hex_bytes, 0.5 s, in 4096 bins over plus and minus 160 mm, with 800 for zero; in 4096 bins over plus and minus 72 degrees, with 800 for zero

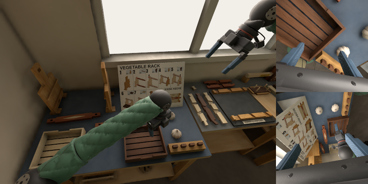R 346 306 479, -43 90 -8, 19 0 -98, 110. L 118 595 320, 11 99 -4, 80 -6 60, 85. Camera 711, 2 72 69, 100 -2 0

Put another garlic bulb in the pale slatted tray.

80E8037F97FF7FB7FF0005F2CA8990878879A273A1
